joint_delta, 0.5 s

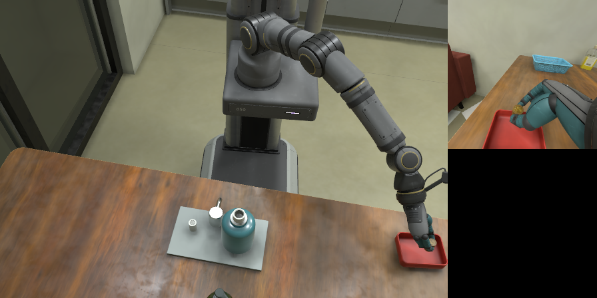R joints -34 61 15 62 102 -23 -49, 587 438 77, 18 58 -80, 96 -29 0, 8, tips 12 23 104, 13 50 105, 6 38 52. Torso joints 487. Base. Camera 1090 -10 1026, -61 -6 -79, -9 100 0

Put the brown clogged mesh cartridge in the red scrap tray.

R481515464513455522574492t501513496i502488495m500499501 B500500500
